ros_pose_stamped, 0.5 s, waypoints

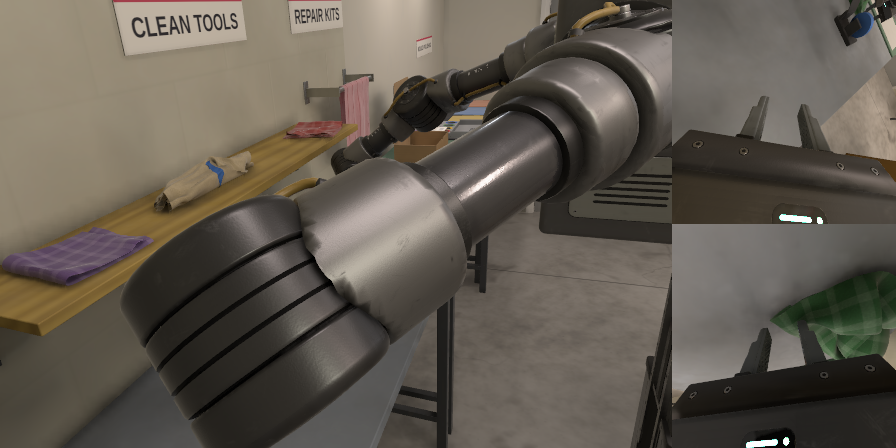R 623 -457 27, 14 -40 -91, 99 11 11, 36. L 478 278 152, 35 -66 -66, -66 -67 33, 39. Base. Camera 128 759 637, 38 -84 -38, -92 -38 -8
right_pose: {position: {x: 0.6232, y: -0.4572, z: 0.0265}, orientation: {x: 0.661, y: 0.718, z: -0.100, w: 0.191}}
right_gripper: {position: 0.0358}
left_pose: {position: {x: 0.4779, y: 0.2783, z: 0.1523}, orientation: {x: 0.866, y: -0.285, z: 0.294, w: 0.286}}
left_gripper: {position: 0.0390}
base: {forward: 0.0000, left: 0.0000, turn_left: 0.000}

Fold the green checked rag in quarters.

right_pose: {position: {x: 0.6230, y: -0.4567, z: 0.0189}, orientation: {x: 0.661, y: 0.718, z: -0.100, w: 0.191}}
left_pose: {position: {x: 0.4778, y: 0.2782, z: 0.1526}, orientation: {x: 0.866, y: -0.285, z: 0.294, w: 0.286}}
